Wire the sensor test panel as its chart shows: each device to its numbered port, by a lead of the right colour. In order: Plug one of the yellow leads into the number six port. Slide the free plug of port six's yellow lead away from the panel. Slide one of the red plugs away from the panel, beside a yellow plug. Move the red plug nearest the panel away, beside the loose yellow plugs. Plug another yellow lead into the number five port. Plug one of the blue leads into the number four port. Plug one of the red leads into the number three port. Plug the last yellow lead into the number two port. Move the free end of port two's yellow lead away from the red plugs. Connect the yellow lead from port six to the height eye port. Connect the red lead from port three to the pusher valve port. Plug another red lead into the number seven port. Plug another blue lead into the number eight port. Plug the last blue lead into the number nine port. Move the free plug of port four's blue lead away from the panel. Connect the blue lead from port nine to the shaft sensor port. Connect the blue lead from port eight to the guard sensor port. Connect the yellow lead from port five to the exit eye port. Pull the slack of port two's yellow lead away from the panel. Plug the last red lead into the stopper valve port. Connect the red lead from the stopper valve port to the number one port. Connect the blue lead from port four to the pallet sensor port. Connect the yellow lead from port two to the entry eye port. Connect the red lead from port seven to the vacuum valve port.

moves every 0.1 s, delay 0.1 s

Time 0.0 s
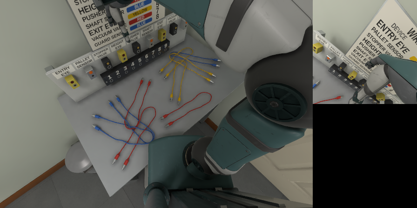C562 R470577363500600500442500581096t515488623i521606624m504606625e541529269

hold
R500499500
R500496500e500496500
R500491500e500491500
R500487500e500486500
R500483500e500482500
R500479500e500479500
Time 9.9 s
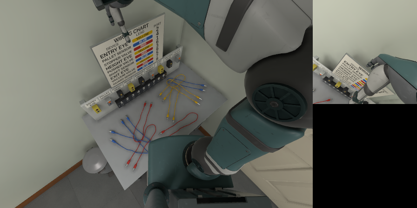C562 R470577363500600500442500581072t515488623i515605624m506544574e541529269

R512544510502500498500t500512501i500485496
R515552512503500498500t500511498i500487487
R516557513503500498500t500510493i501488485
R517559514504499497500t500512486i501489488
R518561514504499497500t500511485i501490495
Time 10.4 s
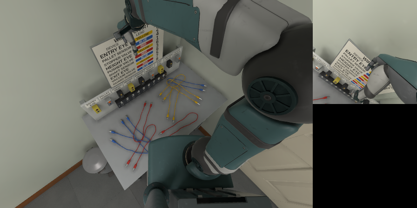C562 R476600368503600504442498581042t516505622i516580613m506544574e540530271

R518561514504500497500t501511489
R517561514503500497500t501511495i500495500
R517560514503500497500t501510498i500496500
R518560515504500497500t500500499i500499499
R518561514504500497500t500501499i501496499m500500498
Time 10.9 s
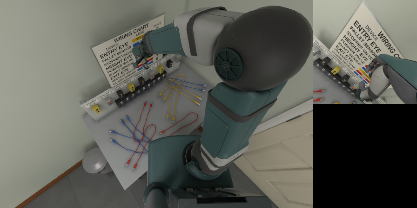C562 R484630375508599509441497581020t517522607i517570608m506544574e534533284

R517561514504499497500i500499500m501500500
R517560514504499497500t501503500m500500501
R518560514503500497500t500501500i500498500m500500501
R518561514503500497500t500505499i501494498m500500498
R517561515504499497500t500501500i500499500m500500499
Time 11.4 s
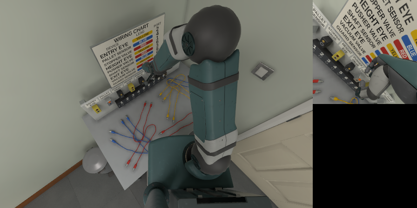C562 R494666383514598516440495580015t517525606i517567607m506543574e527544306

R517561515504499497500i499503501m500500501
R517561514503499497500t500499501
R517560514503499497500m500500501
R516559514503499497500
R515558513503499497500
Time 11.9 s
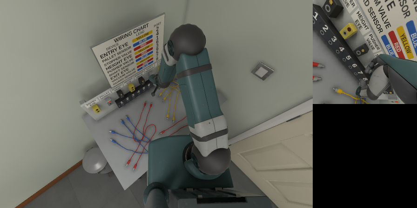C562 R503699391520596521439495579014t517526607i517567608m506543575e524566329

R513553511503500497500
R510546508502500498500
R506535505
R502525503
R500513501
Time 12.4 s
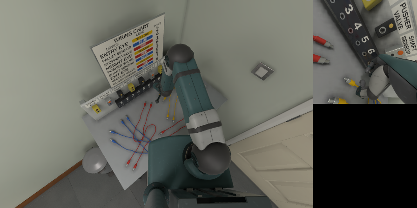C562 R509725396524594524438495578014t517526607i517568608m506543575e524590341

R500504500
hold
hold
R502506501501500500500
R504511502
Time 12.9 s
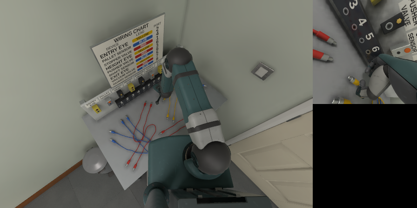C562 R510728396524594525438495578014t517526607i517568608m506543575e524593342

R505515503
R505516503500501500500
R502514503
R500512503
R498509503
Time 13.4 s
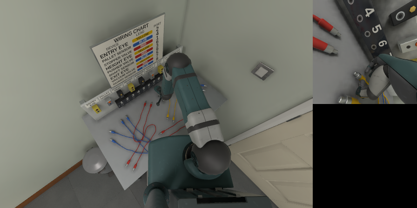C562 R511736398524594525439494579014t517526607i517568608m506543575e524601343

R498507503
hold
hold
Rt502500501
R500504500i500499500
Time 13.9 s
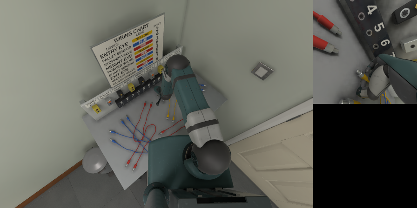C562 R511738399524594525439495579014t516527606i517568608m506543575e524603344

Rt502504501i501495500
R500503500
R500502500i501495500
R500501501i500497500
R500501501499502502500t501502500
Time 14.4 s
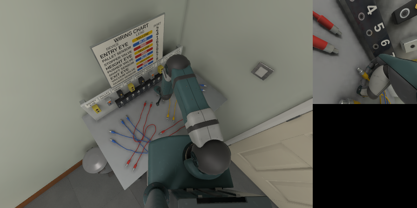C562 R511737399524594525439495579008t516530606i518562608m506543575e524603344

R500500500498506505500t501498500
R501500500496511509500t501502499i501495498m500500498
R502500500493517514500t501507497i501492496m500500497
R502500500492522517500t501509497i501491496m500500497
R501499501493524519500t501504499i501496499m500500497
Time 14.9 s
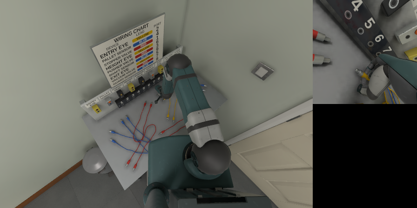C562 R511738398512598513457493590003t517532605i518558607m506543572e525602344

R501499500494525520500t500501501i500498500m500500497
R501500500496525520500t500500501m500500497
R501501499499524521500i500498499m500500497
R502501499501524522500
R502501499502523523500t500500499
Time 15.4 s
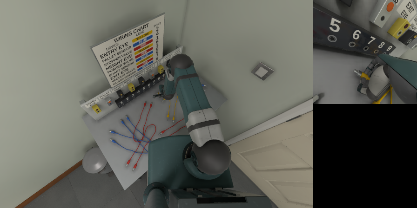C562 R510738398478597508505493600004t518532607i518559608m507543567e527603345

R501501499504522523500i500499499m500500501
R500501499507520524500t500499500i500499500m500500502
R501502499510519525500
R501501499510515523500i500499500m500500502
R501501499509511519500m500500502
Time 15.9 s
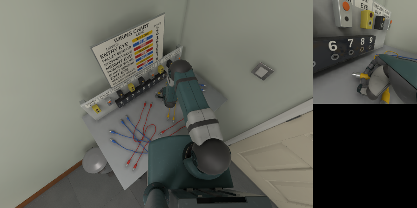C562 R509737398446578533545493589005t518531606i518559608m507543569e529611346

R500501500507507513500m500500502
R500501500504503506500m500500502
hold
Rm500500502
hold
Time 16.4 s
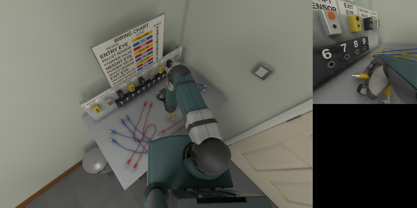C562 R508737399438565543553494585005t517531607i518559608m507543571e529619346

Rt501503499i501496499
R500500500t501507497i502493497m500501499
R500499500t501510495i502490494m500500497
Rt501509496i501491495
Rt500506498i500494498m500500497
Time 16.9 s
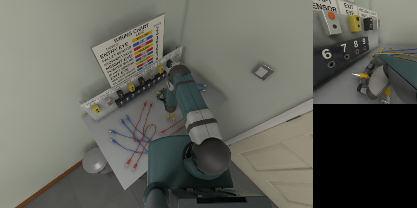C562 R508737398438566543553494585003t518532606i519557607m507543569e529618345

Rt500504498i500496499m500500497
Rm500500497
R500499500m500500497
R500496500i501495498m500501498
R500491500
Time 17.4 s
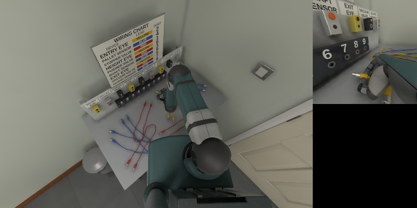C562 R508736398438566543553494585003t517533607i518558608m507543564e529618345

R500487500
R501486500m500501499
R500489500
hold
hold
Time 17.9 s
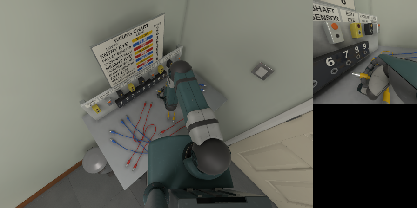C562 R508731398438566543553494585004t518533607i518558608m507545563e529612346

R500499500499501501500
R499494498493502503500
R497488495487504506500
R494485492481507508500t501505497
R493485490477509509500t501506497i501493497
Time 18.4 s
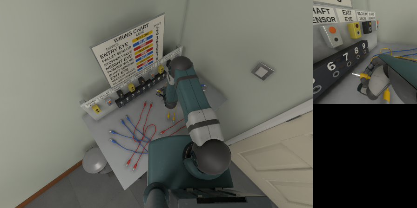C562 R508728397436567539556505583004t518533607i518558608m507545563e528606345

R492487489474511508500t500507496i501492496
R492489489473512507500t500508496
R492493489473513505500t501509495i502491495
R491496491474514504500t501510495i502490495
R490499496479512502500
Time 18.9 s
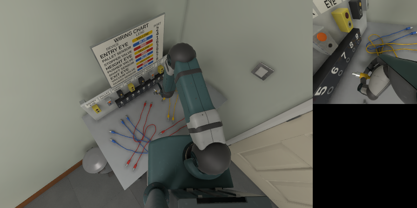C562 R503722390433571520568550553003t518533606i519558608m507545563e525588341

R490501500484508500500
R490504505489505500500t500508496i501492496
R489505510494502500500t500507496i501493496
R490505511t500504498i501496498m500500499
R492504510
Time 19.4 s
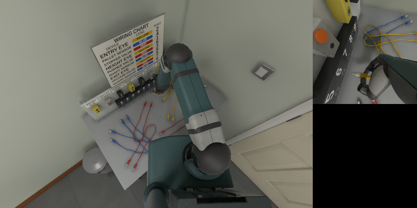C562 R497724392434574512573560533003t518533607i518558608m507545563e522587339

R496503506500499500500
hold
hold
hold
hold
R497500503
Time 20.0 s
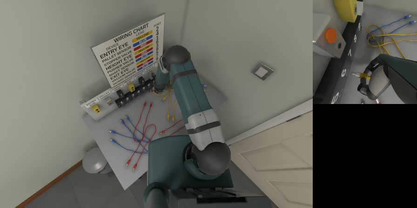C562 R496725394434574511573560534003t518533607i519558608m507545562e521590340

R494500506499501500500
R493500507498501500500
R494500507
R495500506
R496500506
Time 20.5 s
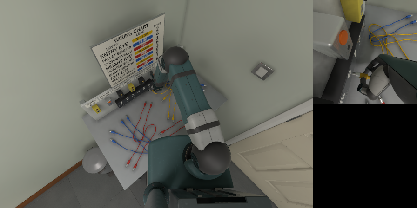C562 R493725397434574510573561532003t518533607i519558608m507545562e520591340

R496500506500500500500i501494497
R495500506t502505498i501493497m500500501
Rt502506497i501492496
Rt502507497
Rt502508496i502491495
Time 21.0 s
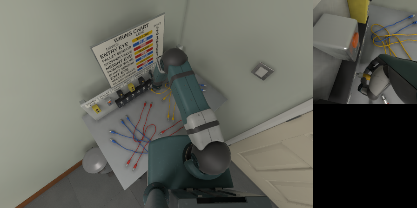C562 R491725399434574510573561532003t517533606i518558608m507545563e519593340

Rt502509496i502490495
hold
hold
Rt502509495
R500500501
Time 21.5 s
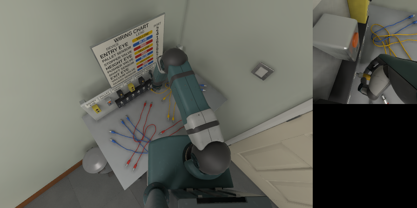C562 R491725399434574510573561532002t517534606i519557607m507545563e519593340

R502500498
R504500496
R505499495500501500500
R504499495t501506497i501493496
R502500497t501503499i501495498m500500499
